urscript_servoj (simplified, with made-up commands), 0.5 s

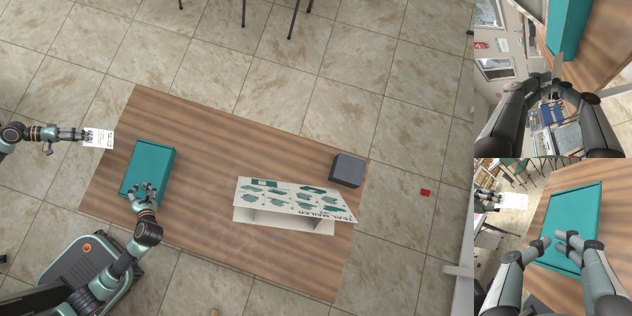R joints 36 4 73 53 -84 62, 670 -96 156, 33 74 -58, 63 -63 -45, 4, tips 0 -11 145, 12 10 146, -12 10 146. L joints 18 21 88 73 -59 -56, 659 211 160, 65 -67 -36, -24 27 -93, 0, tips 0 6 145, 12 -8 146, -12 -7 146. Torso joints 710. Base. Camera 781 -492 1327, 18 17 -97, 67 -74 -1
right: servoj([0.6313, 0.0742, 1.2752, 0.9200, -1.4693, 1.0864])
right: rq_move(247)
right: set_thumb([0.000, -0.011, 0.145])
right: set_index([0.012, 0.010, 0.146])
right: set_middle([-0.012, 0.010, 0.146])
left: servoj([0.3199, 0.3642, 1.5333, 1.2714, -1.0265, -0.9687])
left: rq_move(255)
left: set_thumb([0.000, 0.006, 0.145])
left: set_index([0.012, -0.008, 0.146])
left: set_middle([-0.012, -0.007, 0.146])
set_torso([0.710])
set_base([0.000, 0.000, 0.0000])

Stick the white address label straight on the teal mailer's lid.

right: servoj([0.9525, 0.0589, 0.7734, 0.7920, -1.3576, 1.2540])
right: set_index([0.012, 0.009, 0.146])
left: servoj([0.5001, 0.0098, 1.4373, 0.8704, -1.2544, -0.9553])
left: set_thumb([0.000, -0.002, 0.141])
left: set_index([0.012, 0.000, 0.143])
left: set_middle([-0.012, 0.001, 0.143])
